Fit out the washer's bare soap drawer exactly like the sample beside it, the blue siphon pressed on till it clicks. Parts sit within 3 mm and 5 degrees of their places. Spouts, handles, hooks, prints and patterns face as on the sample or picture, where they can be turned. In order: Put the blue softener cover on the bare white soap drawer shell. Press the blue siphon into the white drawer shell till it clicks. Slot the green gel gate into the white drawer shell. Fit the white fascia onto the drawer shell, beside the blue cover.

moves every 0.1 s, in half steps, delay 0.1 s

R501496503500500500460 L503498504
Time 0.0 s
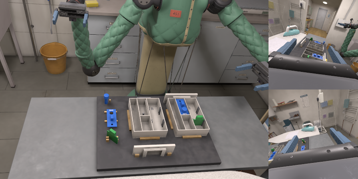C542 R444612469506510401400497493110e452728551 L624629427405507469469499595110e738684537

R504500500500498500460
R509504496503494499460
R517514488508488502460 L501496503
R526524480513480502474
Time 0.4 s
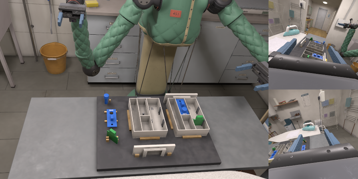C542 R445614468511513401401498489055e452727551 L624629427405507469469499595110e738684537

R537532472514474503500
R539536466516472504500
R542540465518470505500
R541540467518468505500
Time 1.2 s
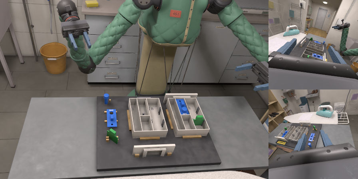C542 R462632452549538421416498446048e445722551 L624629427405507469469499595110e738684537

R538538470515468510500e479476485
R538540470514468512500e479474480
R536540469513470513500
R536538469513470513500e467464481
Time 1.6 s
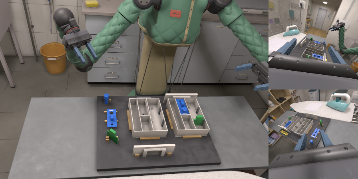C542 R469640446560549437429498430048e441718549 L624629427405507469469499595110e738684537

R538536470513468513500e444446496
R535538471511468514500e448444492
R532538472508470515500e467454477
R535538471508470515500e456440476
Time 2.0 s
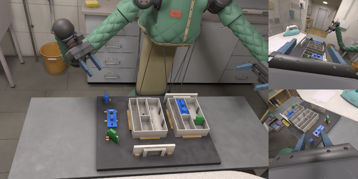C542 R476649438567561458448499415048e431709547 L624629427405507469469499595110e738683537

R536538469510470516500e455432473
R533538470507468517500e467436463
R531536469504468518500e472432459
R531536469504470518500e485442450
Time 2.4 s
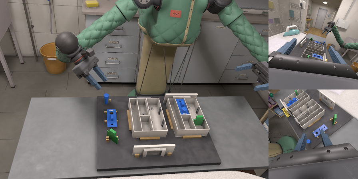C542 R484659431567571478470499405048e423696542 L624629427405507469469499595110e738684537

R531536469504470518500e497450445
R531538469502470519500e500450442
R528534467502470519500e503448441
R527534469500470518500e512458441
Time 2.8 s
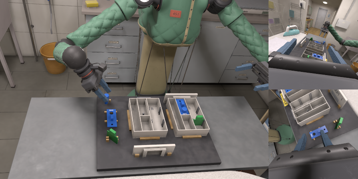C542 R490668423559581495493500400048e419683532 L624629427405507469469499595110e738684537

R524532474499474515500e518470446
R520530479498480513500e513472457
R513524487498488508500e510482471
R507518495498494504500e511496483
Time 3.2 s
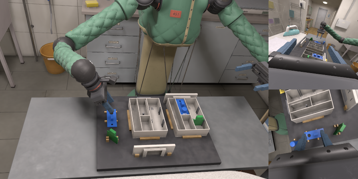C542 R495676417550587506512500401048e420673522 L624629427405507470469499595110e738684537

R504510502
R501504503500500500500
hold
hold
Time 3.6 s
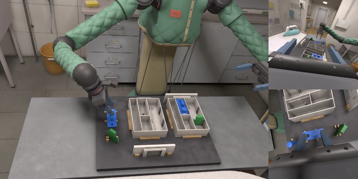C542 R495678417549587506512500401048e420673522 L624629427405507469469499595110e738683537

hold
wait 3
R503494504
R504492506
hold
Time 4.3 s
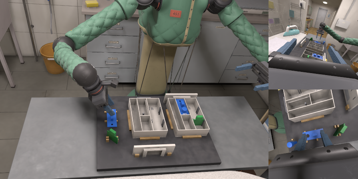C542 R495678417549587506512500401048e420673522 L624629427405507469469499595110e738683537

hold
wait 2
R500498500
hold
hold
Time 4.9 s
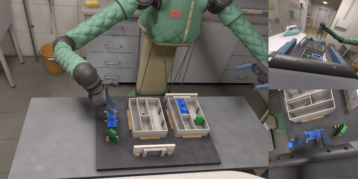C542 R495678417549587506512500401048e420673522 L624629427405507469469499595110e738683537

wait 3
R503504504
R503514504
R504528502
R504538500
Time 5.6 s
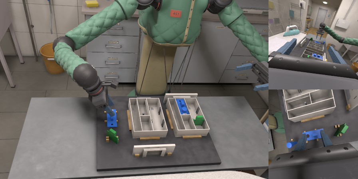C542 R496680417549587506512500401048e420674523 L624629427405507469469499595110e738683537

R504542502
R504536502499500502489
R501522503
R501512503
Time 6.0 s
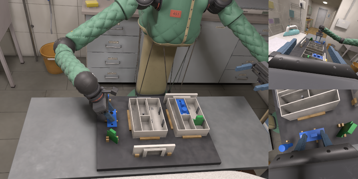C542 R496689416549587506512500401048e421676525 L624629427405507469469499595110e738683537

R501504503
hold
R501496503500500500463
hold
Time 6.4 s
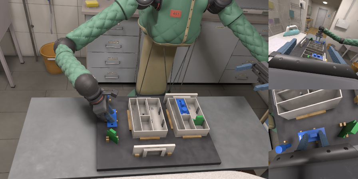C542 R496691416549587506513500401037e421677525 L624629427405507469469499595110e738683537

hold
hold
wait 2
R504484502500502500500
R505472503498506499500
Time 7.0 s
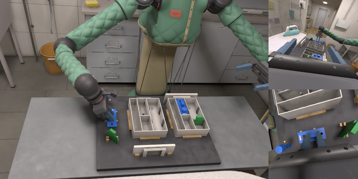C542 R496691416549587506512500401022e420677525 L624629427405507469469499595110e738683537

R507464504498514499500
R512462504499522497500
R516462504499532497500
R518464505498536499500e501506503
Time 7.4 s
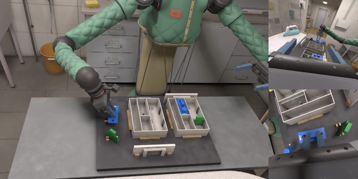C542 R498683417550586499499499400022e419675526 L624629427405507470469499595110e738683537

R518468505498538499500
R518470505498538499500
R516476504498538499500
R516480504498538499500
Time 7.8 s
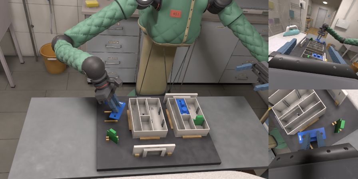C542 R501677417548586484471498404022e417675529 L624629427405507469469499595110e738683537

R517486506496538498500
R515488505496538498500
R515492505498538499500
R515494505498538499500e512518495
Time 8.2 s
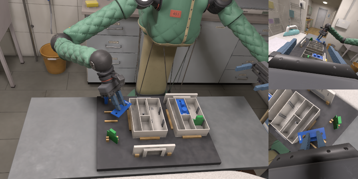C542 R504675418542585469444497417022e415674532 L624629427405507469469499595110e738684537

R515496505498538499500
R515496505497538501500
R515496505497538501500
R514496507497540501500
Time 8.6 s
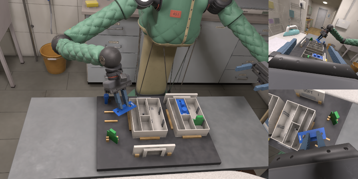C542 R508675418531585457423496436022e416677532 L624629427405507469469499595110e738684537

R512496506497538501500
R512496506497538501500
R512496508497538501500
R513496509497540501500
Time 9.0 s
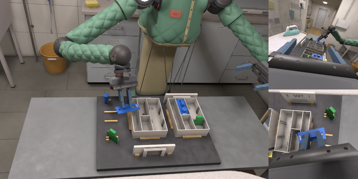C542 R510675419517584448408495462022e419679530 L624629427405507469469499595110e738684537

R513496509499538502500
R513496509499538502500
R513496509497538501500
R513496509497538501500e534510463
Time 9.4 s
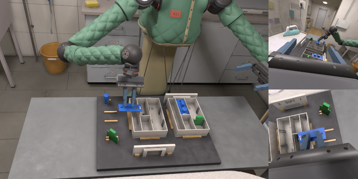C542 R513675421501583444401494490022e424683525 L624629427405507469469499595110e738684537

R511496510499538502500e518482460
R512496511499538502500e511462456
R512496511499538502500e509456455
R512496511499538502500e513456453
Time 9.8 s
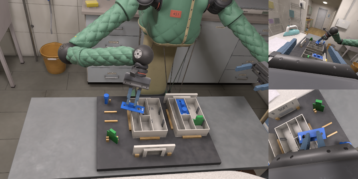C542 R515675422484582446402493519022e428680518 L624629427405507469469499595110e738684537

R512496513499538502500e517460453
R513496513499538502500e520462452
R512496513499536502500e523464454
R512496511501534503500e519452454
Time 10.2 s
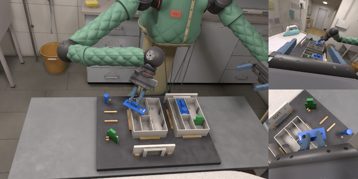C542 R518675424468581452412492546022e430670508 L624629427405507469469499595110e738683537

R512496511501532503500e508424453
R510494512500528500500e501406458
R508496511500526500500e501406462
R510496512500526500500e511406461
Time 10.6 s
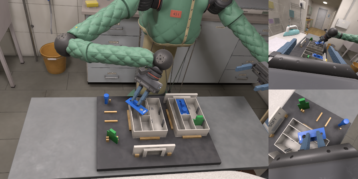C542 R520675426456581460425491565022e430655500 L624629427405507470469499595110e738683537

R511496510500528500500e517412462
R512494511502530501500e528412458
R513496513502534501500e535410457
R514496516499536502500e541414458
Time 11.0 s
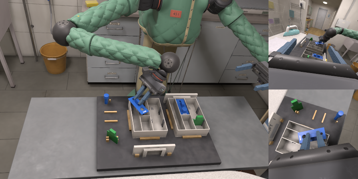C542 R522675428447580473444490582022e434629490 L624629427405507469469499595110e738684537

R514494516499538502500e542422461
R514496516502538501500e545432464 Le492502494
R515494514502538501500e546440467
R515498514502534501500e544458471
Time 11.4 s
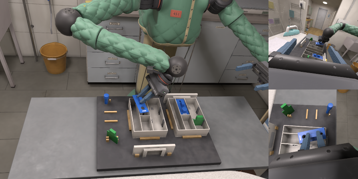C542 R525675431441579487466490594022e440616485 L625629427405507470469499595110e738683537

R514498512502530501500e537468476
R510502512500524500500e530482481
R507506508500516500500e523490485
R504506506500508500500e520492488
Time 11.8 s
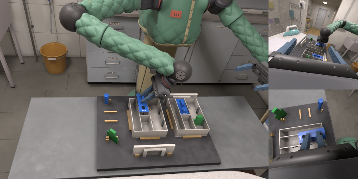C542 R528676433439579501487489599022e447607481 L625629427405507470469499595110e738683537

R500504504
hold
hold
hold
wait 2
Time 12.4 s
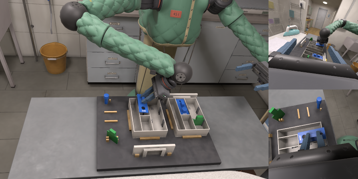C542 R528677433439579502488489599022e447606481 L625629427405507469469499595110e738683537

R500498500
hold
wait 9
R504506502e520498488
R508512502e522490487
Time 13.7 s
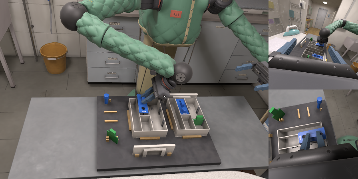C542 R528677433439579502488489599022e448605481 L625629427405507469469499595110e738683537

R509510500e522490487
R508504497502500496500e519488489
R503504499498500486500e498480504
R496508503495500475500e478482518
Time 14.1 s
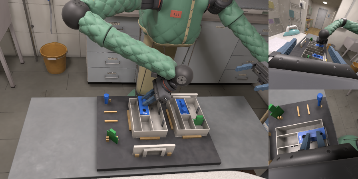C542 R530679432439580502488488599022e450603480 L625629427405507469469499595110e738683537

R496508504488500478500e472492520
R497508505486500488500e487506509
R498510504489500495500
R499506502
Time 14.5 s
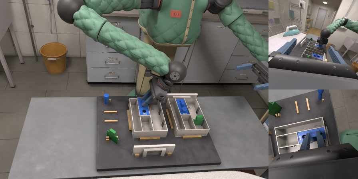C542 R529682433451587496487497599022e444600484 L624628427405507469469499595110e738683537

R499502502
hold
R500498504
hold
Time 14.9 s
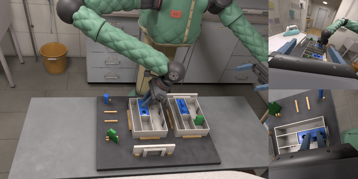C542 R529683433452587494487499599022e443601485 L625629427405507469469499595110e738683537

hold
hold
R499498502500500500511
hold
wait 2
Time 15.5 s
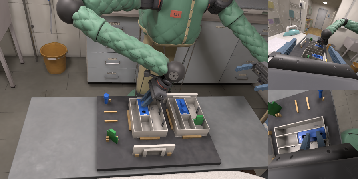C542 R529683433451587494487499599032e443601485 L625629427405507469469499595110e738683537

hold
hold
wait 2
R499484502
R496472503500498500500
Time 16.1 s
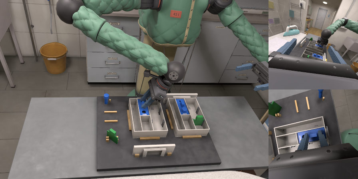C542 R529683433452587495487499599033e443601485 L625629427405507469469499595110e738683537

R481472506500492500500
R461480511500484500515
R436488517500476500500e447502543
R414494519500468500500e428504562
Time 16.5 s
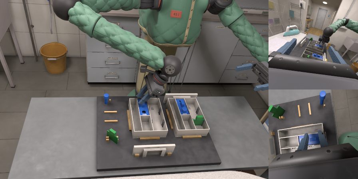C542 R523678434452587491479499598039e438599489 L625629427405507470469499595110e738683537

R404496521498462499500e421510577
R406498522500462500500e420518583 L499498502
R409496521500464500500e425522587
R414498519499466502500e428526589
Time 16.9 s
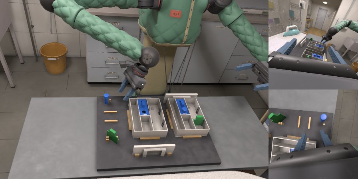C542 R502678438457588478453499588048e420601507 L624629427405507469469499595110e738683537

R427496517497470501500e441522582
R444496514500476500500
R462496512500484500500
R479496507500490500500
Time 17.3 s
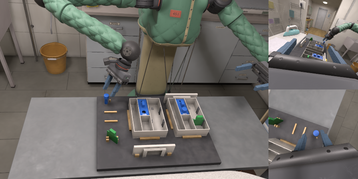C542 R487678442463587469435500576048e405606527 L624629427405507469469499595110e738683537

R491496504
hold
hold
hold
hold
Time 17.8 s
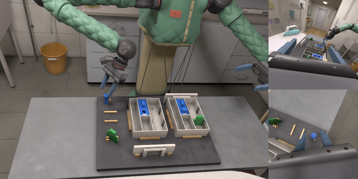C542 R485678442464587468433500574048e403608531 L624629427405507470469499595110e738684537

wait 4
R504496502
hold
hold
hold
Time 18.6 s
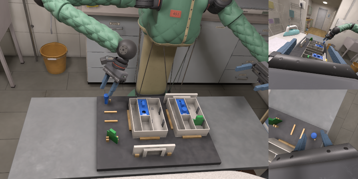C542 R485678442464587468433500574048e403607531 L624629427405507469469499595110e738683537

R504502502
R505510503
R506520501
R504526502499500502489
R504520502
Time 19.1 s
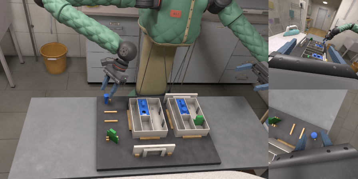C542 R486681442464587468433500575048e403608530 L624629427405507469469499595110e738683537

R501510503
R501502503
hold
R503496504500500500463
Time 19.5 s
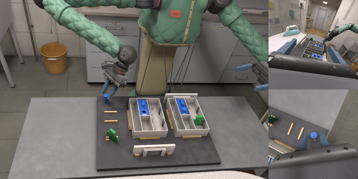C542 R486684442463587467433500574037e404609529 L624629427405507470469499595110e738683537

hold
hold
hold
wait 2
R501486503
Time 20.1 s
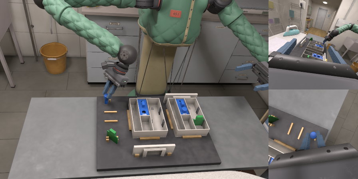C542 R486684442463587467433500574022e404609529 L624629427405507469469499595110e738683537

R502472501500498500500
R511456496500494500500e508484488
R524444492500486500500e510478485
R539448486500478500500e514478478
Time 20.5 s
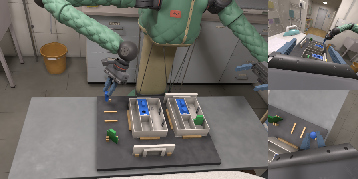C542 R488676441465587466429500571022e404606529 L624629427405507469469499595110e738683537

R550460481500470500500e521482468
R558476478500466500500e523484463
R559488476498464499500e523488464
R559494476498464499500e523490464
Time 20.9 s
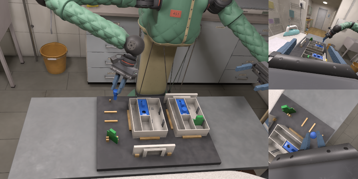C542 R498671437473587459416499555022e406603525 L624629427405507469469499595110e738683537

R561494477500464500500e527486460
R561496477500464500500
R563496478498462499500
R560496479498464499500
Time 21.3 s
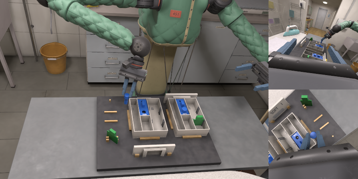C542 R511671431485587453405499530022e411601519 L624629427405507470469499595110e738683537

R560496479500464500500
R559498481500464500500e531488462
R555496481498466499500
R546494485498474499500
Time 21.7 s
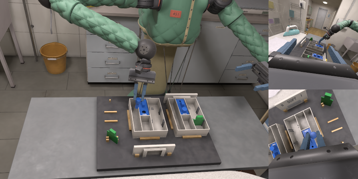C542 R524671426498587451400499503022e415599513 L624629427405507469469499595110e738683537

R537496489500480500500
R526496493500484500500
R515496496500490500500
hold
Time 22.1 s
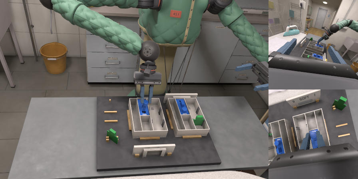C542 R531671423505587451401500489022e418599509 L624629427405507470469499595110e738683537

R504498502
hold
R501496503
hold
hold
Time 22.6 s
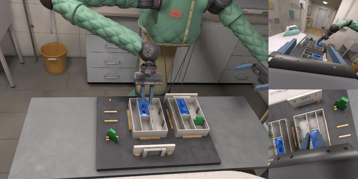C542 R531671423506587451401500488022e419599509 L624629427405507469469499595110e738683537

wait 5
R500506504
R499512506
R500512504
R501508503
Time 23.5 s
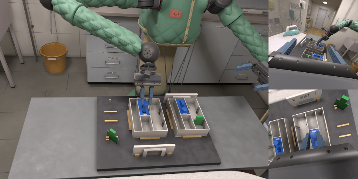C542 R531673423506587451401500488022e418599509 L624629427405507469469499595110e738683537

R501506503
R501504503
hold
R503498504
